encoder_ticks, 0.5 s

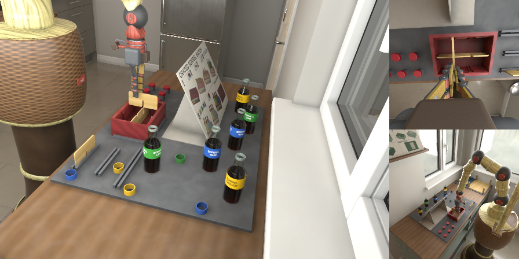R joints 3 14 47 107 0 12 3, 431 -22 140, 0 0 -100, -10 -99 0, 3. Torso joints 411. Base. Camera 747 -1034 649, -7 84 -53, 99 14 9
2086,2205,2577,3270,2047,2184,2077,3,411,0,0,2048

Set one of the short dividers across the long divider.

2086,2258,2602,3234,2047,2140,2077,0,411,0,0,2048
